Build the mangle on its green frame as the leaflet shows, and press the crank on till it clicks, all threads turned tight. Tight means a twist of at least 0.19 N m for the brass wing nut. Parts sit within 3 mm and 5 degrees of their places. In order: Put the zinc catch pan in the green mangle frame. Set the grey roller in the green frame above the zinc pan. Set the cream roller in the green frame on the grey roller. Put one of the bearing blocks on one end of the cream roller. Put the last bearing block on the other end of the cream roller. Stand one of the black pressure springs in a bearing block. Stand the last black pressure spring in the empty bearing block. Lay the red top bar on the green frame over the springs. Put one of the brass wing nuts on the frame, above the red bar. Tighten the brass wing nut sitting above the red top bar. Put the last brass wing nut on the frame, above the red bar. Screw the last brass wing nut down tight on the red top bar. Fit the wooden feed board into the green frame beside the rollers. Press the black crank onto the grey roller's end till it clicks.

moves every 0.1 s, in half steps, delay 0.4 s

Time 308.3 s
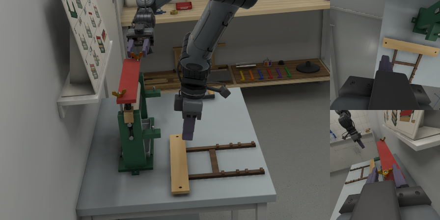C527 R462658667487524404401500513043e535606751 L500681554482598500499500600000e530561496

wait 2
R504496516502502498500
R506490532506504494500
R508490526514510482500
R508494510524518470500
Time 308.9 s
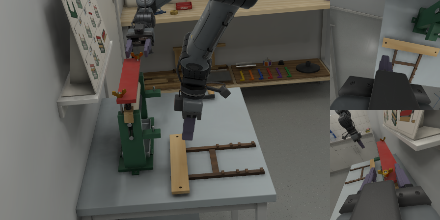C527 R462658667487524404401500513055e535606751 L500681554482598500499500600000e530561496

R508496498534532460500
R506494498542544454460
R504494498542552454460
R498494500540558458460
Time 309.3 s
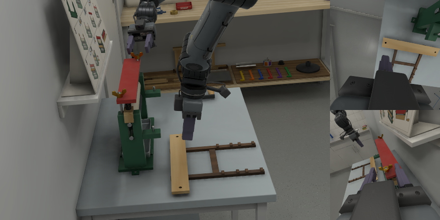C527 R463656672484533407402508520055e539603754 L500681554482598500499500600000e530561496

R496496504538566464460
R494498506538570472463
R494500506534574480500
R490498508532574488500
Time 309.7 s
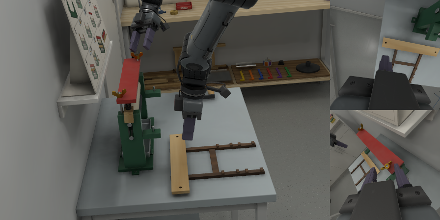C527 R464655672473566430422527556045e548602754 L500681554482598500499500600000e530561496

R494498508526562494500e476510490
R496498506518548500500e428472558
R498500514516542502500
R500502512514540504500e376462547
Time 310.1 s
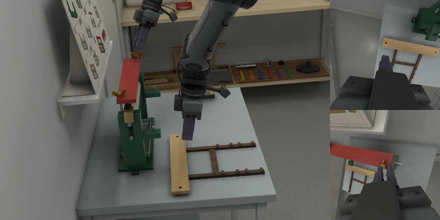C527 R463654673459586470469518593008e549608746 L500681554482598500499500600000e530561496

R500506506512538506500e384470520
R498516508510526506500
R502532502504510502500
R502532500502502500500
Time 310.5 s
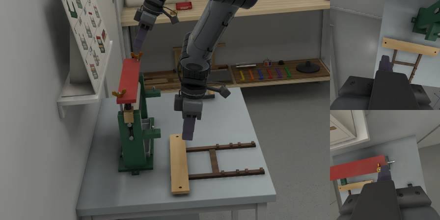C527 R462653674454589499507505600000e536605751 L500681555482598500499500600000e530561496

R502516500
R502504498
hold
hold
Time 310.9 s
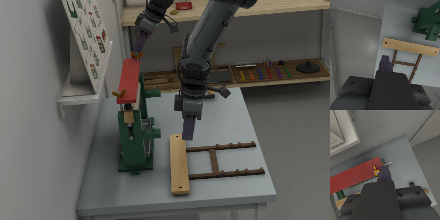C527 R462658676451586512523500597000e515600754 L500681554482598500499500600000e530561496

R524500486
R544500474
R538500462
R518500456
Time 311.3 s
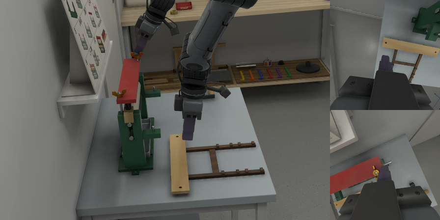C527 R462659676451587512522499597000e513599754 L500681554482598500499500600000e530561496

R492502454
R474502458
R454500476
R442500498
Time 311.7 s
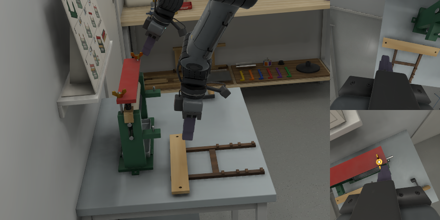C527 R469659671451586512522499598000e509599752 L500681554482598500499500600000e530561496

R442500520
R450500534
R474500544
R498500548
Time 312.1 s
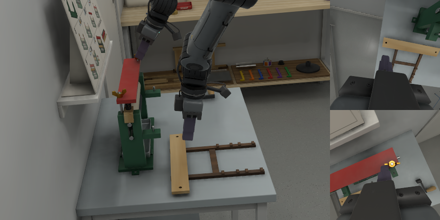C527 R462659663452587512522499597000e508605744 L500681554483598500499500600000e530561496

R522500544
R538500538
R556500514500500500500
R562502490e478484510
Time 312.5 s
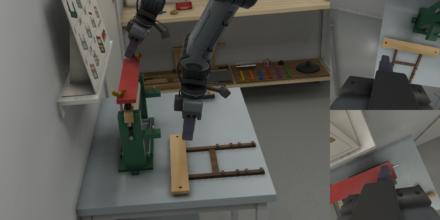C527 R454659669452587511522500598000e513605746 L500681554483598500499500600000e530561496

R554504470
R532500456
R508500452
R488502454
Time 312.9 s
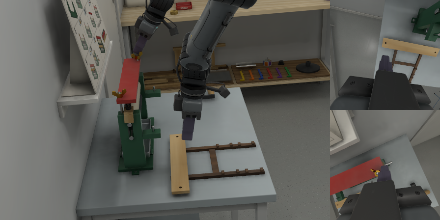C527 R463659675451587511523500597000e512599754 L500681554482598500499500600000e530561496

R466502464
R448500482
R440500506
R444500524
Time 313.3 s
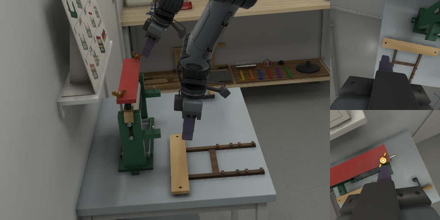C527 R468659667451586512523500597000e508601749 L500681554482598500499500600000e530561496

R460498540
R484500548
R510500546
R526500544
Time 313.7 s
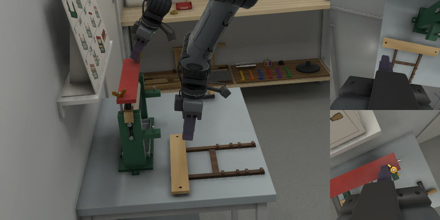C527 R457660664452587511523500597000e510606743 L500681554482598500499500600000e530561496

R544500530
R560502504
R560504480
R548502466
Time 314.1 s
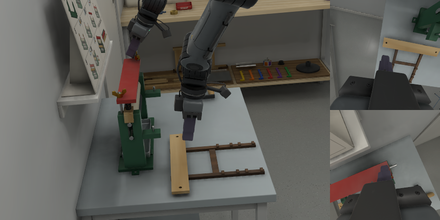C527 R456659672451587511522500597000e514604749 L500681554482598500499500600000e530561496

R522498454
R502500452
R478502458
R458500470
